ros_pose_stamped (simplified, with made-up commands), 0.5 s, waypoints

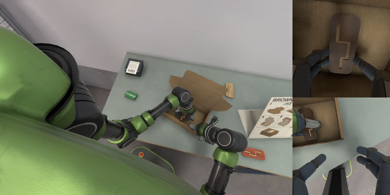R 369 -121 146, 21 -8 -98, -9 -99 6, 66, tips 0 -42 141, 12 41 142, -12 41 143. L 465 -9 22, 0 0 -100, -2 -100 0, 47, tips 0 33 144, 12 -31 146, -12 -31 146. Base. Camera 86 34 856, 39 25 -89, 53 -85 0
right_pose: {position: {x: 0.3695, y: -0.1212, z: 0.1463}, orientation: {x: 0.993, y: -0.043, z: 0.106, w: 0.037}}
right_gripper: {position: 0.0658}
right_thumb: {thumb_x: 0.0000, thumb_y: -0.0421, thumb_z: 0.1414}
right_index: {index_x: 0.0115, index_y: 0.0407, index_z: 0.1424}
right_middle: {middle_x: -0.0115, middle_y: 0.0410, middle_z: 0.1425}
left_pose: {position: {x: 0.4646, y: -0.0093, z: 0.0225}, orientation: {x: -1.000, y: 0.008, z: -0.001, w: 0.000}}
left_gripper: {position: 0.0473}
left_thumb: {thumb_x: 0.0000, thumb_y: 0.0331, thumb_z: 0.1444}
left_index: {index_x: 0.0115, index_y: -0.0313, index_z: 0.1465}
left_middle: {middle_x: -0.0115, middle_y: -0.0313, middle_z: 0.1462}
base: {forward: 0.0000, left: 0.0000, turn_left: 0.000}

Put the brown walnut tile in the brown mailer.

right_pose: {position: {x: 0.3693, y: -0.1204, z: 0.1469}, orientation: {x: 0.993, y: -0.042, z: 0.104, w: 0.035}}
right_gripper: {position: 0.0882}
right_thumb: {thumb_x: 0.0000, thumb_y: -0.0580, thumb_z: 0.1464}
right_index: {index_x: 0.0115, index_y: 0.0537, index_z: 0.1475}
right_middle: {middle_x: -0.0115, middle_y: 0.0560, middle_z: 0.1475}
left_pose: {position: {x: 0.4645, y: -0.0096, z: 0.0195}, orientation: {x: -1.000, y: 0.008, z: -0.001, w: -0.003}}
left_gripper: {position: 0.0327}
left_thumb: {thumb_x: 0.0000, thumb_y: 0.0005, thumb_z: 0.1325}
left_index: {index_x: 0.0115, index_y: -0.0043, index_z: 0.1375}
left_middle: {middle_x: -0.0115, middle_y: -0.0043, middle_z: 0.1382}
base: {forward: 0.0001, left: 0.0002, turn_left: 0.000}
